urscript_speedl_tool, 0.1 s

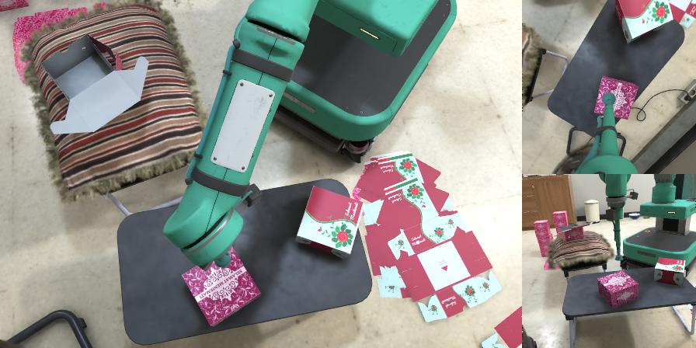R -71 886 142, 1 100 1, 83 0 -56, 40. Camera 1285, 1 94 34, 100 -1 0

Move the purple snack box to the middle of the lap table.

speedl(in_tool([-0.105, 0.021, 0.091, 0.00, 0.00, 0.00]), a=5)
rq_move(0)
